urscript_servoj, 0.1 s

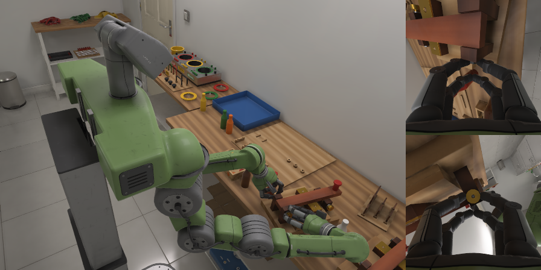R joints 31 16 50 24 132 -157 -98, 536 -236 105, 4 92 -38, -88 21 43, 24, tips 18 -20 146, 18 20 146, -18 7 143, -18 -7 143. L joints -39 -7 71 47 18 -99 54, 552 -117 92, 49 -13 -86, -84 20 -51, 8, tips 18 12 146, 18 -12 146, -18 -7 145, -18 4 145. Torso joints 708. Base. Camera -140 -634 961, 44 67 -59, 85 -52 4
servoj([0.5443, 0.2740, 0.8677, 0.4130, 2.2994, -2.7368, -1.7096]) # right
rq_move(207) # right
set_thumb([0.018, -0.020, 0.146]) # right
set_index([0.018, 0.020, 0.146]) # right
set_middle([-0.018, 0.007, 0.143]) # right
set_ring([-0.018, -0.007, 0.143]) # right
servoj([-0.6842, -0.1222, 1.2333, 0.8237, 0.3133, -1.7295, 0.9485]) # left
rq_move(239) # left
set_thumb([0.018, 0.012, 0.146]) # left
set_index([0.018, -0.012, 0.146]) # left
set_middle([-0.018, -0.007, 0.145]) # left
set_ring([-0.018, 0.004, 0.145]) # left
set_torso([0.708])
set_base([0.000, 0.000, 0.0000])

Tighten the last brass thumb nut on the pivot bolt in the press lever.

servoj([0.5836, 0.0251, 0.8544, 0.8697, 2.1698, -2.5253, -2.1536]) # right
rq_move(199) # right
set_thumb([0.018, -0.023, 0.146]) # right
set_index([0.018, 0.022, 0.146]) # right
set_middle([-0.018, 0.010, 0.143]) # right
set_ring([-0.018, -0.010, 0.143]) # right
servoj([-0.6852, -0.1204, 1.2310, 0.8222, 0.3111, -1.7278, 0.9485]) # left
rq_move(255) # left
set_thumb([0.018, -0.003, 0.138]) # left
set_index([0.017, 0.010, 0.135]) # left
set_middle([-0.018, 0.016, 0.133]) # left
set_ring([-0.018, -0.018, 0.133]) # left
set_base([0.000, 0.000, -0.0002])
